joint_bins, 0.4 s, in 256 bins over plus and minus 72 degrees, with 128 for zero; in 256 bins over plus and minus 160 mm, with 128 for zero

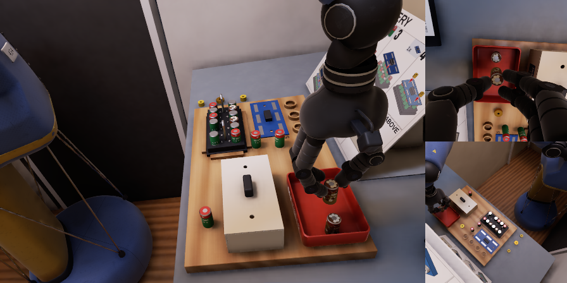R joints -11 120 -8 92 -69 28 -52, 572 -826 135, 0 0 -100, -87 50 0, 13, tips 0 -19 176, 15 19 178, -15 15 176. Torso joints 539. Base. Camera 287 -1038 515, 30 71 -64, 86 -50 -15

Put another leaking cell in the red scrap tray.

127 127 128 128 129 127 128 0 128 128 128 128 128 128 128 128 128 128 128 128 128
